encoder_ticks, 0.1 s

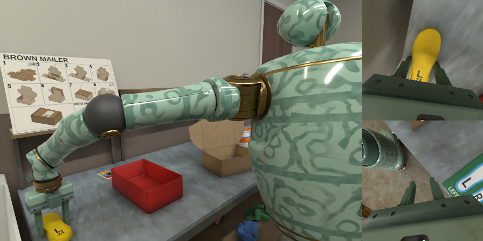R joints 89 59 -82 109 122 -100 -10, 468 -260 147, -1 17 -99, 100 0 -1, 36. L joints 110 100 -133 61 125 -70 12, 224 748 17, 1 1 -100, 57 -82 0, 55. Torso joints 286. Base. Camera -415 504 422, 96 -23 -17, -23 -97 -2
3056,2724,1113,3292,3435,908,1932,36,3294,3181,534,2740,3474,1250,2180,55,286,0,0,2048

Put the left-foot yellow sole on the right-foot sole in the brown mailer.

3056,2725,1113,3293,3435,908,1932,36,3291,3197,569,2753,3455,1222,2196,49,286,0,0,2048
